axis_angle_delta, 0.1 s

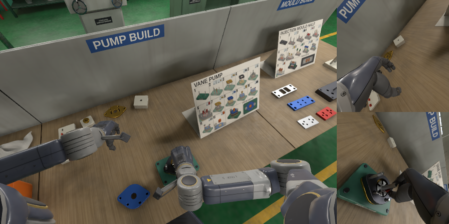R 328 -58 73, 25 -27 -93, 92 36 14, 0, tips 13 38 124, 17 54 126, 7 44 67, -10 42 59, -21 40 54. L 382 218 153, 0 0 -100, -100 -10 0, 56, tips 15 -11 124, 24 -82 126, 6 -82 126, -10 -40 66, -21 -39 60. Base. Head 0 53. Camera 107 1 706, 60 0 -80, 0 -100 0

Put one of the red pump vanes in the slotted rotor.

right position: 0.0 0.0 -0.2; thumb: 0.2 0.5 -0.1; index: 0.1 -0.6 -0.2; middle: 0.0 0.0 0.0; ring: 0.0 0.0 0.0; little: 0.0 0.0 -0.1
left position: 0.0 0.0 0.0; gripper: 5.6; thumb: 0.0 0.0 0.0; index: 0.0 0.0 0.0; middle: 0.0 0.0 0.0; ring: 0.0 0.0 0.0; little: 0.0 0.0 0.0
base: 0.0 0.0 0.0
